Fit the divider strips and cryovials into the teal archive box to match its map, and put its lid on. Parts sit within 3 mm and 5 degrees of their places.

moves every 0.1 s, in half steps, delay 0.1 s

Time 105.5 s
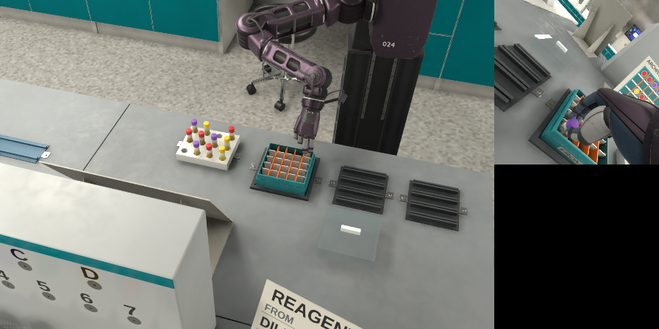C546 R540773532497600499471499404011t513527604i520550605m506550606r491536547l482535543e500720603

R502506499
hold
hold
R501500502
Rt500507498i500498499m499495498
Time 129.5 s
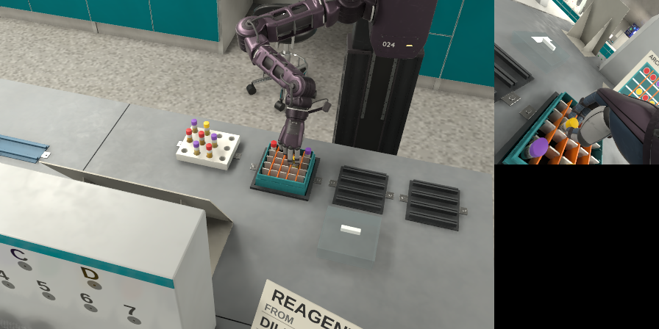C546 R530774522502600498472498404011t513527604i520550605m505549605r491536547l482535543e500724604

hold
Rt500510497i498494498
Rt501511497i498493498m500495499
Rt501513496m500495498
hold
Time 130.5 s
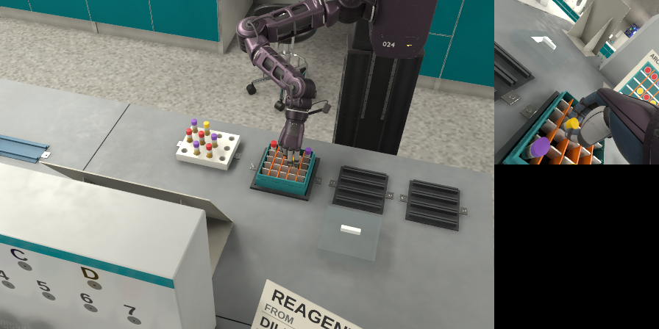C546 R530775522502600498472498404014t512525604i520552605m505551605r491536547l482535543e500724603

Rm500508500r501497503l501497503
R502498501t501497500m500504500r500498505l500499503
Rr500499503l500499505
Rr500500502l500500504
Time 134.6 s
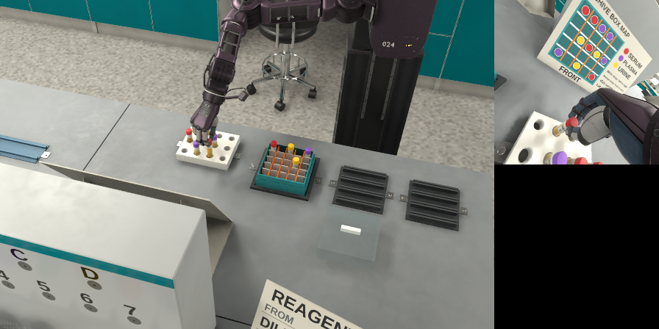C546 R468768537500600500446500416010t513528604i520551605m505549605r492533552l483533547e496715621

R549430490500492500500r500500498l500500498
R580456483500486500500
R600478478500484500500
R609494475500484500500t502514496r500501498l500501498
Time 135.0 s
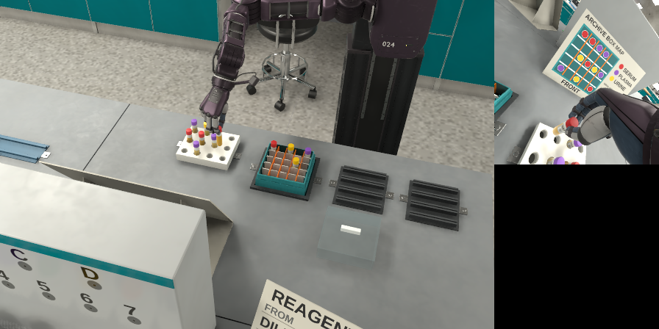C546 R478756534500600500451500413010t513528604i520551605m505549605r492533550l482533545e496712622

R613500474500484500500
R614500476500482500500e501508473
R614500476502482499500e503508466
R614498476499482498500r500501499l500501500
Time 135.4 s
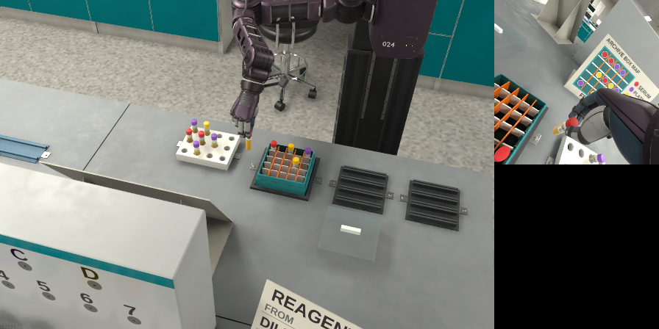C546 R499755529499600500461499408010t513528605i520551605m505549605r492534548l482534543e496714619

R614500476499482498500
R600508478500486500500
R576522482500492500500
R549532490r499501500
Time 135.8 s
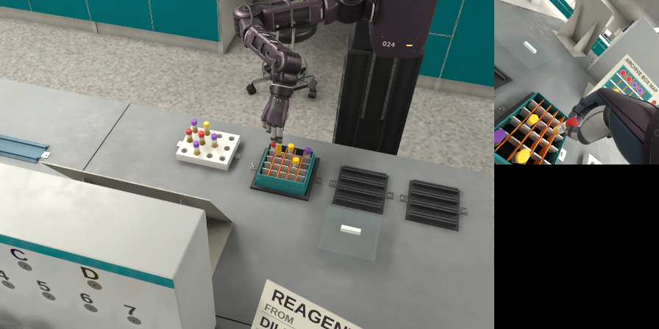C546 R519756525499600500470500404010t513528605i520551605m505549605r492535547l482535543e498717610

R524530497
R508520500
hold
hold
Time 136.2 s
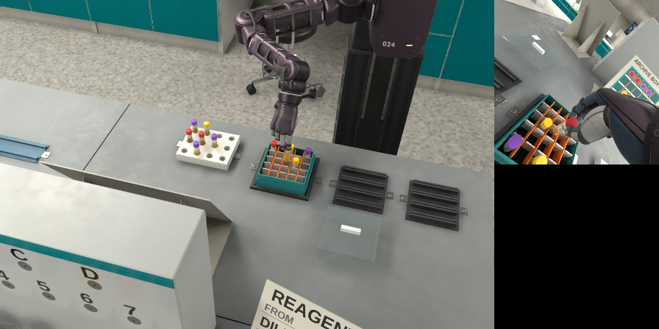C546 R524761524500600500471500404010t513528605i520551605m505549605r491536547l482535543e499719606

hold
R501508502
R501518504
R501530504499500498500
R502538501
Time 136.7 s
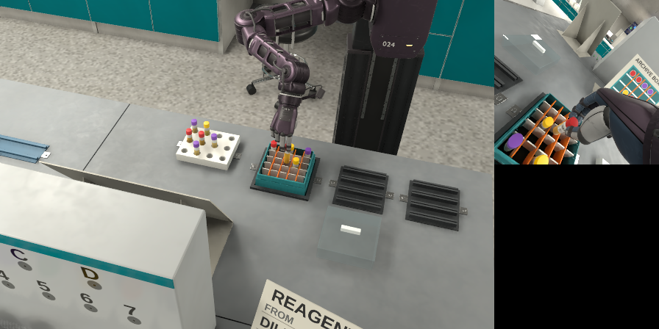C546 R524763524500600500471500404010t513528605i520551605m505549605r491536547l482535543e499720607

R502544499
R502544499
R502536501
R502524501
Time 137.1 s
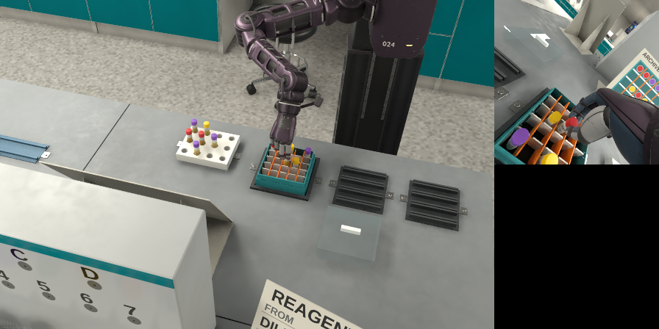C546 R524771524501600500471500404010t513528605i520551605m505549605r491536547l482535543e499722607

R502514501
hold
R502502501
hold
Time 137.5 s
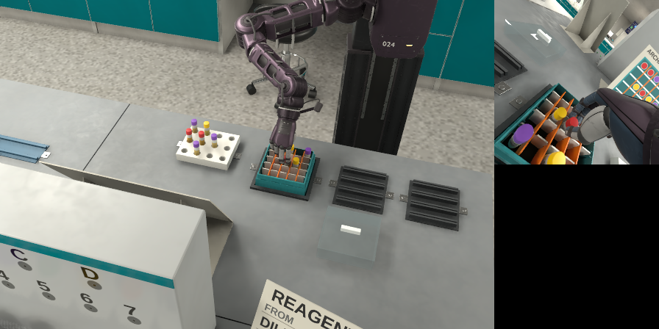C546 R524775524501600499471500404010t513528605i520551605m505549605r491536547l482535543e499723607

hold
Rt501507498i499496499m500497499
Rt500499500i500499500m500499500
Rt500498500i500502500m500502500
Rt500496500i500504500m500504500
R502500499t500493500i500509500m500510500r500500501l500500501
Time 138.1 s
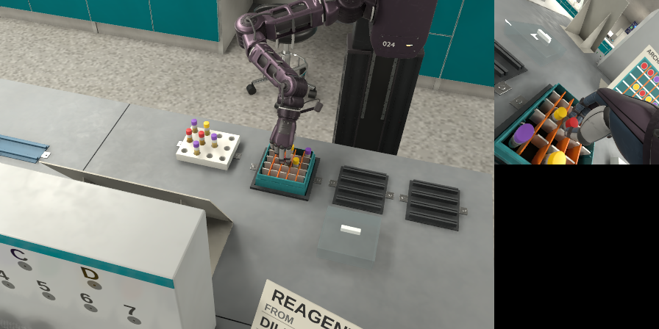C546 R524775524501600499471500404013t513525605i520552605m505550605r491536547l482535543e499723607

Rr500499504l500500503
Rt500496500i500504500r500499503l500498504
Rr500499505l500499502
Ri500499500r500499504l501498503
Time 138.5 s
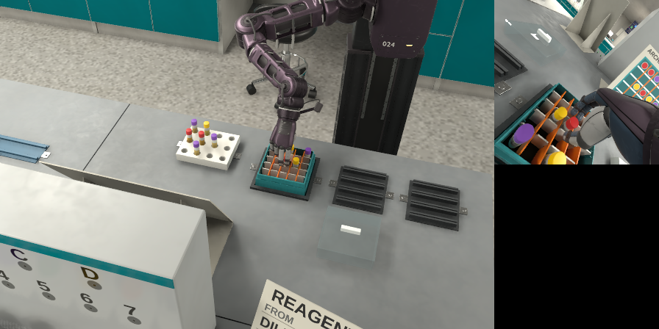C546 R524775524501600499471500404028t513519605i520560605m505559605r491535550l481535546e499724607

Rr500499504
Rt500501500r500500502l501499502
Rr500500501l500500502
R502494501
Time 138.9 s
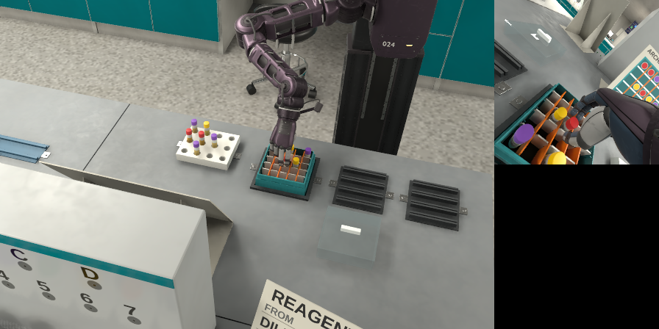C546 R524775524501600499471500404028t513519605i520559605m505560605r491534555l482532549e499724607

R502482501
R491470507501502502500
R472458518501504502500
R446464536500510500500
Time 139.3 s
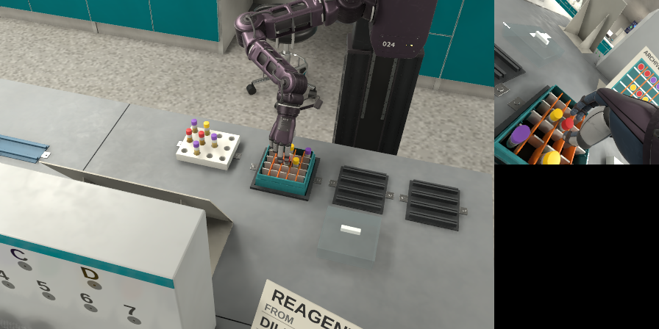C546 R522771525500600500470500404027t513520605i520559605m505560605r491534555l482533550e499723607

R421478552500514500500
R407492560500518500500
R401498562500518500500
R403500561500518500500
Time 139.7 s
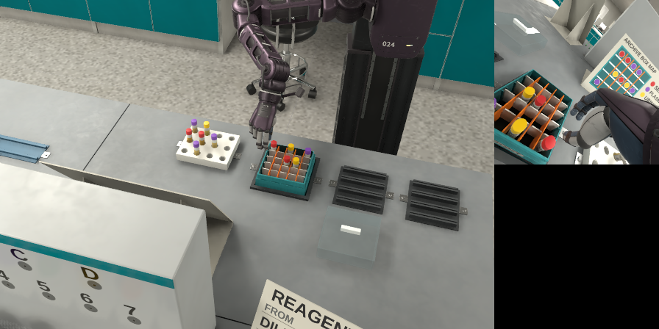C546 R507767535500600499461499408027t513520605i520559605m505560605r491534555l482533550e496716619

R401500562502518501500
R402498564502520501500
R402498564500520500500e505472553
R403500561500518500500
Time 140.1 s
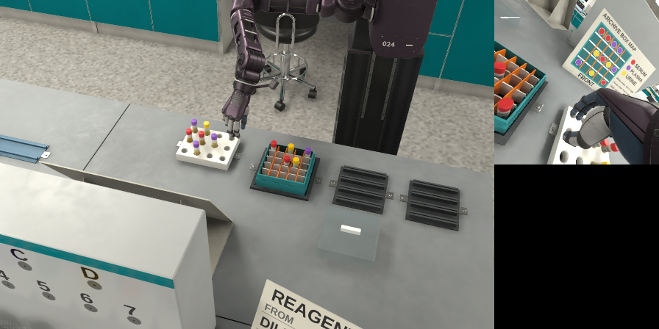C546 R488767547500600500450500413027t513520605i520559605m505560605r491534555l482533550e496708632

R403500561501518502500
R412508556502516501500
R428520546501512502500
R453530530
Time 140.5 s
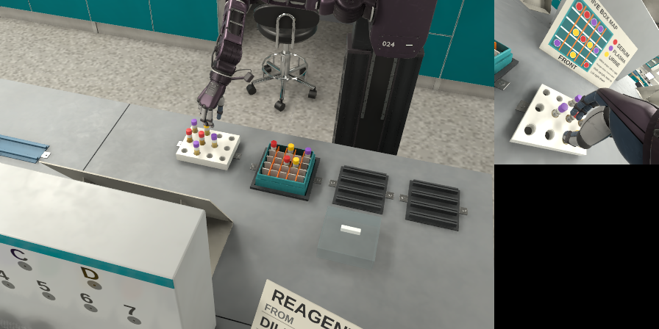C546 R469768558500600500441500420027t513520605i520559605m505560605r491534555l482533550e498704639

R479534514500502500500
R497528503
hold
hold
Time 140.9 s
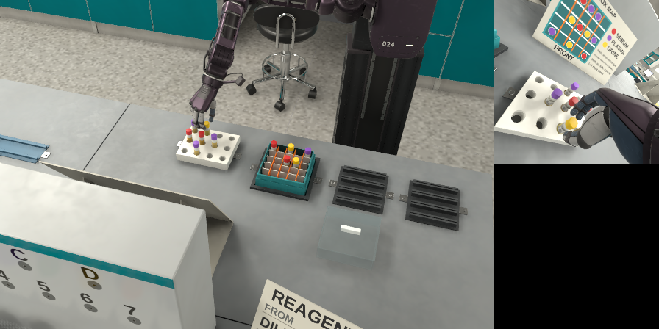C546 R465774561500600500439500420027t513520605i520559605m505560605r491534555l482533550e498704639

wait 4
R503500497
hold
hold
R502498499
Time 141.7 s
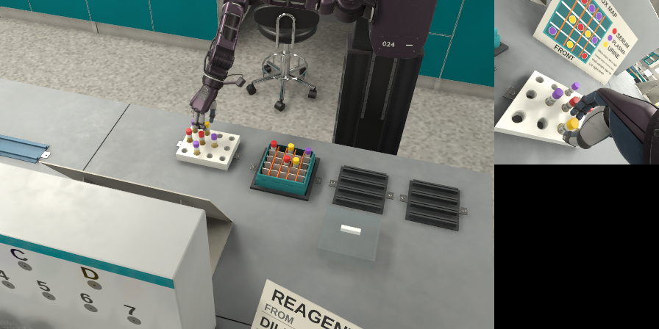C546 R465774561500600500439500420027t513520605i520559605m505560605r491534555l482533550e498704639

hold
Rt499506500i500494500m500495500
hold
Rt500506500i500494500m500495500
Rt500506500i500494500m500495500
Rt500506500i500494500m500495500
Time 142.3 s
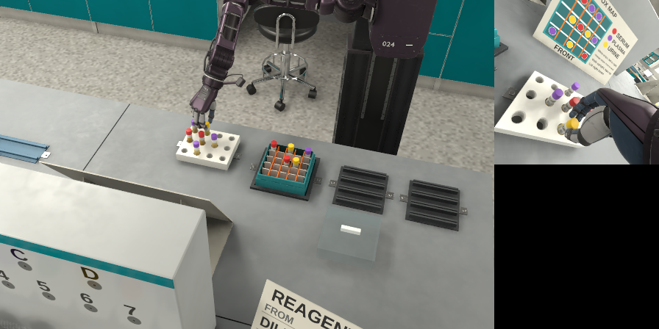C546 R465774561500600500439500421016t512525605i520554606m505555605r491534555l482533550e498704639

Rt500501500m500495500
Rt501505498i499497499m500498499
Rt501511496i499496498m500497498r500500499l501500499
Rt502517494i498494497m499495497r500500497l501500498
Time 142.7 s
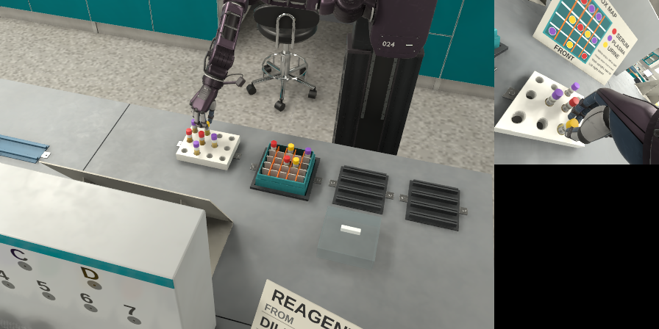C546 R465774561500600500439500421012t512526605i520550606m506551606r491534555l482533550e498704639

hold
R502496499i499493497m500493497l501500498
R502478499r500500498l501500498
R502456499r500500498
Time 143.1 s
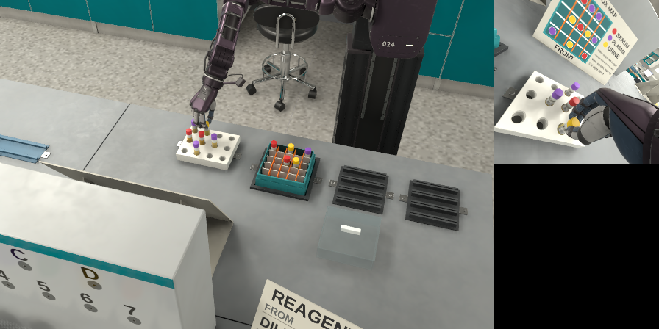C546 R465774561500600500439500420010t512529604i520551605m505552605r492533553l482533548e498704639

R502424501i498493498r500500498l500500498
R509406495
R537420477500494500500r500500498l500500498
R570450453500486500500
